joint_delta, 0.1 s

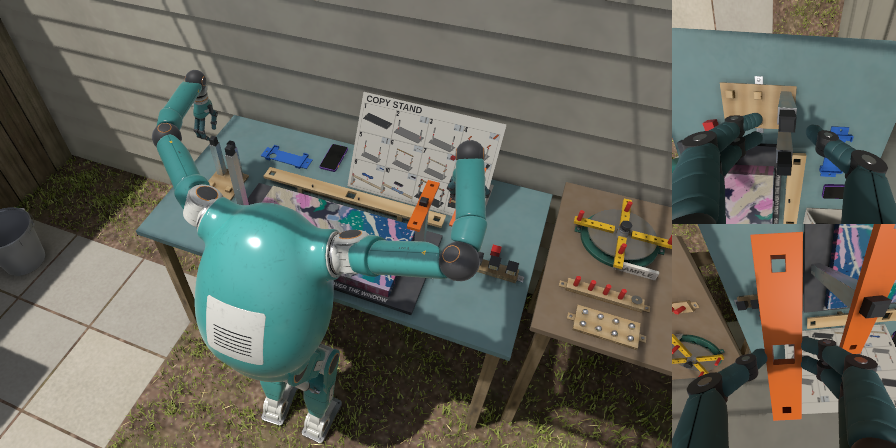R joints 86 127 -46 111 115 -85 -70, 389 -475 1122, 32 -2 -95, 7 100 0, 34, tips 0 -26 145, 12 25 146, -12 25 146. L joints 94 79 -69 49 -84 92 -8, 561 560 936, 0 0 -100, 100 -1 0, 48, tips 0 33 145, 12 -32 146, -12 -32 146. Torso joints 423. Base. Camera -820 -621 2346, 59 29 -75, 39 -92 -4

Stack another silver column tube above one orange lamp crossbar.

R500499501500500499500485t500526489i500479493m500479493 L488496500506501487506501t500500500i500501500m500501500 B500500500
